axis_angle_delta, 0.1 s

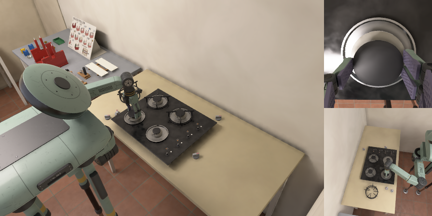R 565 216 915, -1 0 -100, 1 -100 0, 72. Base. Camera -51 -806 1972, 48 58 -66, 72 -69 -8

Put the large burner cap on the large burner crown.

position: 0.0 0.0 -0.4; rotation: 0.34 -0.93 -0.15 0.1; gripper: 6.2
base: 0.0 0.0 0.0
